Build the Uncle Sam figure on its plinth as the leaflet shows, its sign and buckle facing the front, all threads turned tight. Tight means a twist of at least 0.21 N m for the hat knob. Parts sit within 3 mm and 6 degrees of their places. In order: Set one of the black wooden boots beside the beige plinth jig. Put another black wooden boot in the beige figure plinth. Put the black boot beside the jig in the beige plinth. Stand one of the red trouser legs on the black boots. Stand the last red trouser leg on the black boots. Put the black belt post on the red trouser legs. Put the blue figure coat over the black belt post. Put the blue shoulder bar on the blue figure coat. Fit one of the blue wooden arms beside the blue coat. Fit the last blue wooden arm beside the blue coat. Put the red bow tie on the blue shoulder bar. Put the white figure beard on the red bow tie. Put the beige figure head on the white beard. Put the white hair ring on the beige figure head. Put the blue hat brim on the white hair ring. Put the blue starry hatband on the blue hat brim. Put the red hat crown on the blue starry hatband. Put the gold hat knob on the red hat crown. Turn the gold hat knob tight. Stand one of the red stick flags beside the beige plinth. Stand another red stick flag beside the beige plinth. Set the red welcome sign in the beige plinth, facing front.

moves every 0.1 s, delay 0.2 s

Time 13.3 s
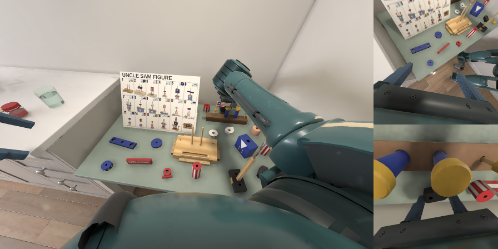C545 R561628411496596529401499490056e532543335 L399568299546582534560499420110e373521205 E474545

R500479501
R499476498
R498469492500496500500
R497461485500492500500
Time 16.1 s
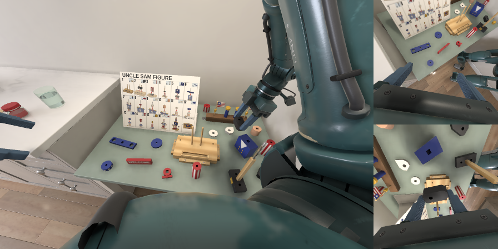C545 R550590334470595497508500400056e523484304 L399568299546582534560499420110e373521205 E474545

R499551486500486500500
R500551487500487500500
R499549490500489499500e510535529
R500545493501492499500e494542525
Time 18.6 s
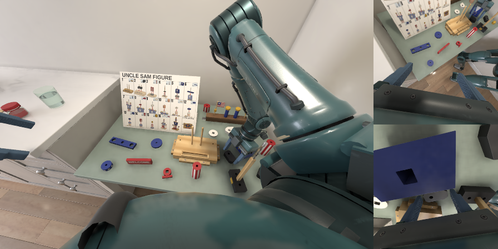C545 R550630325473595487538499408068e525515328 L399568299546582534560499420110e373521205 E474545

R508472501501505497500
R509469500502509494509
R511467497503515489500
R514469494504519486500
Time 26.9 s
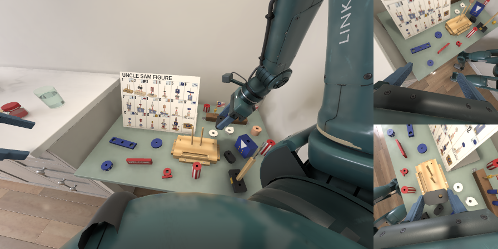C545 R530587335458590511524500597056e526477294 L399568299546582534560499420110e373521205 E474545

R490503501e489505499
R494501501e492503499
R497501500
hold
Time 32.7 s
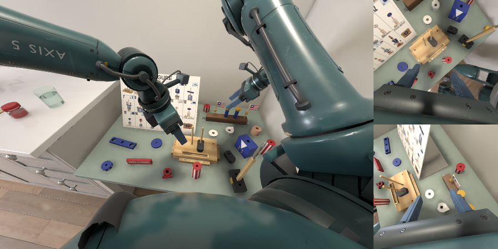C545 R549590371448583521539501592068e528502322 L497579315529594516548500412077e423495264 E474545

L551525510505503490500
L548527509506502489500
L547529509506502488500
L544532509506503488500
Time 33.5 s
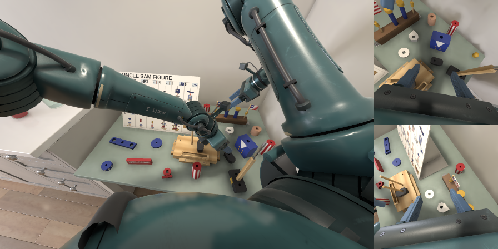C545 R549590371448583521539501592068e528502323 L537602322556579524541499409077e449515281 E474545

Re500500500 L521540506504501490500e496570505
L514535505503501494500e500558500
L507527504502500498500e500542497
L501515503e501523498
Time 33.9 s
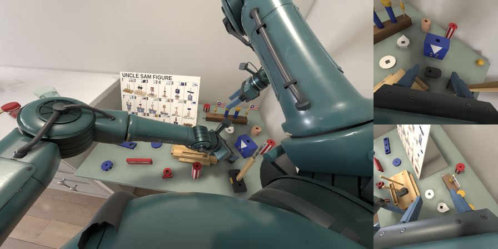C545 R549590371448583521539501592068e528502323 L549618324568568527538498408077e448542285 E474545

L499506502e500509499
L499501501e500502500
hold
hold
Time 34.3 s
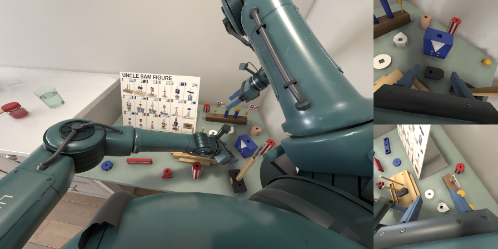C545 R549590371448583521539501592068e528502323 L550623325569567528538499408077e448553285 E474545

L500507500e499510498
L500513500500501500500e498521496
L501517500e498526494
L501515501e500524494
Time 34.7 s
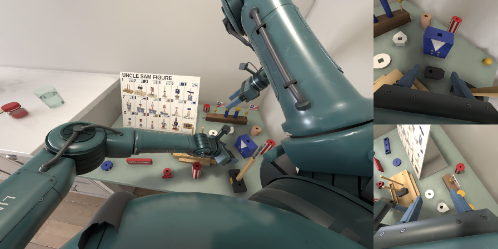C545 R549590371448583521539501592068e528502323 L550625324569567528538499408077e448555284 E474545

L502512500e501519495
L502509501e502514496
L502507501e502511496
L501505501e500509496
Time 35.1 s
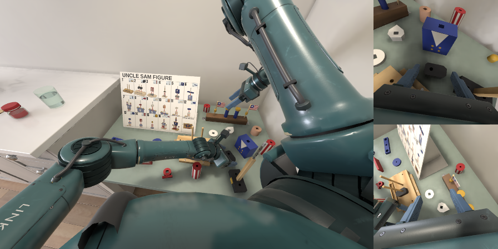C545 R549590371448583521539501592068e528502323 L550630325569567527538499407077e448564282 E474545

Le500506498
hold
hold
L500500500500500500460
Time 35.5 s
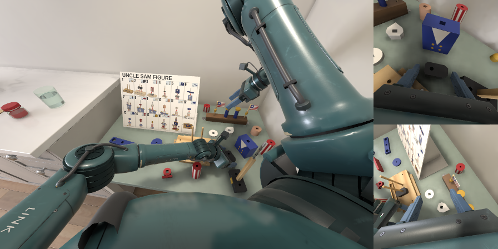C545 R549590371448583521539501592068e528502323 L551632325569567528538499407077e449568281 E474545

L500500500500500500460
L500500500500500500460
L500500500500500500460
L500500500500500500460
L500500500500500500490
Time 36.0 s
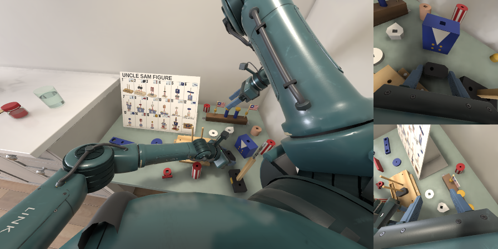C545 R549590371448583521539501592068e528502323 L551632325569567528538499407058e449568281 E474545

L500500500500500500490
L500500500500500500490
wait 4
L500491499e496500500
L499482497e491501500
L495472491501501500500e484495502
L489466485501503500500
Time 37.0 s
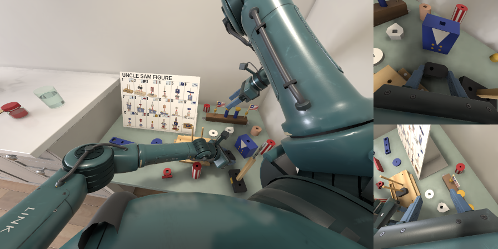C545 R549590371448583521539501592068e528502322 L551631325569567528538499407056e448568281 E474545

L483460479500505500500
L477459475500507500500
L472459475500508500500
L467462477500509500500
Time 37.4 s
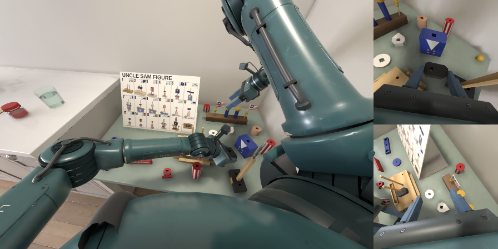C545 R549590371448583521539501592068e528502323 L547617319570567526534500406056e438563282 E474545

L463465483499510500500
L459467489499511500500
L456471498500512500500
L454476507500512500500
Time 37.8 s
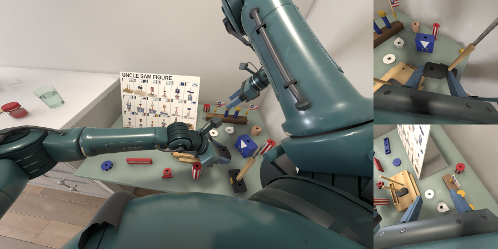C545 R549590371448583521539501592068e528502323 L533601310572567517523500403056e422553280 E474545

L454482517500512500500
L456486525500511500500
L459491532499510500500
L462494537499509500500
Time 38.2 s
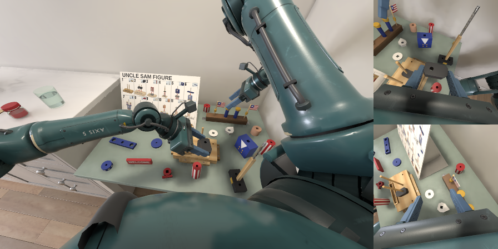C545 R549590371448583521539501592068e528502323 L515591312574567506507501400056e408551273 E474545

L468498540500509500500
L474500540501508500500
L484502535501506500500
L493503527500504500500
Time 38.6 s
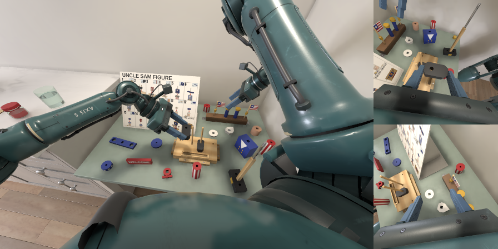C545 R549590371448583521539501592068e528502323 L498588327574567495493500400056e408554273 E474545

L503504515
L508503506
L507503501
L504502500
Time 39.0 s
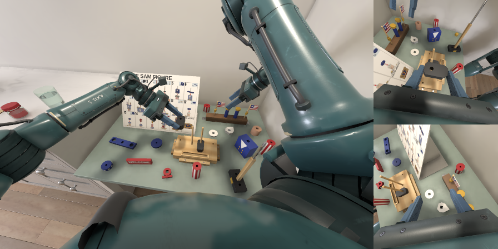C545 R549590371448583521539501592068e528502322 L495589338574567490486500401056e417554278 E474545

L502501500
hold
L501500500
hold
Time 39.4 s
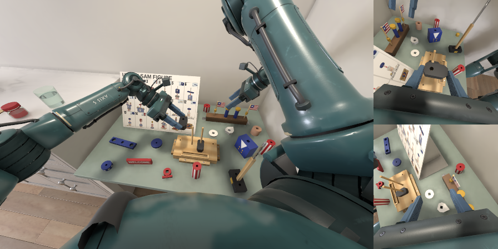C545 R549590371448583521539501592068e528502322 L497590338574567490487500401056e418554278 E474545

hold
hold
L509500498
L519501497
L524503496500500501500
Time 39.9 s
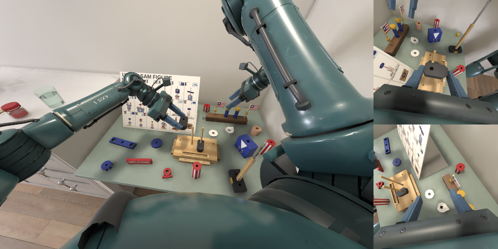C545 R549590371448583521539501592068e528502323 L497590338574567491487500401056e419554278 E474545

L521505496
L512507498
L505508499
L501509500
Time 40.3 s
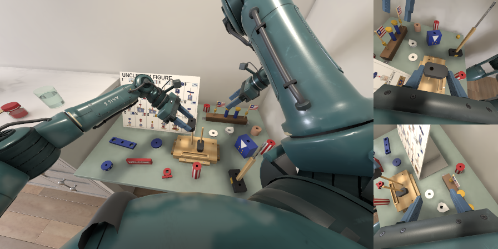C545 R549590371448583521539501592068e528502323 L506591337573568490487500401056e423555280 E474545

L500508500
L499505500
hold
hold
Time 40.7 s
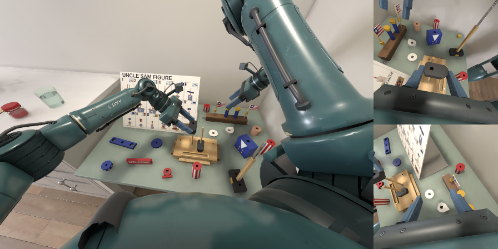C545 R549590371448583521539501592068e528502323 L506594337573567491487500401056e423556280 E474545

hold
L500510500
L500521501
L501532501
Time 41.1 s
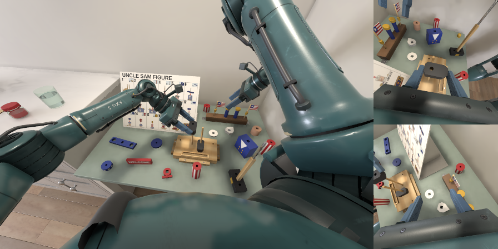C545 R549590371448583521539501592068e528502323 L506595337573567491487500401056e423557280 E474545

L500536501
L500539500
L500538500
L501535500499500500500
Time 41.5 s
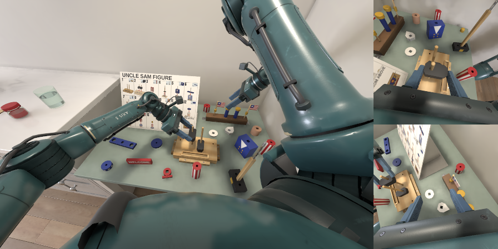C545 R549590371448583521539501592068e528502323 L506609337573567490487500401056e426563279 E474545

L500530500
L500522500
L500514500
L500507500
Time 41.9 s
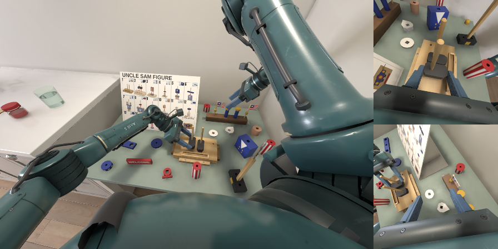C545 R549590371448583521539501592068e528502322 L507622337573567490487499401056e430570278 E474545

hold
hold
L500500501500500500512
hold
hold
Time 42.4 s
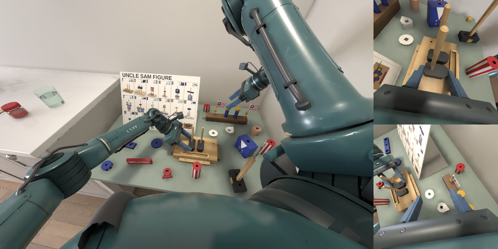C545 R549590371448583521539501592068e528502323 L507625337573567490487499401056e432572277 E474545

hold
hold
L497497500
L491491501
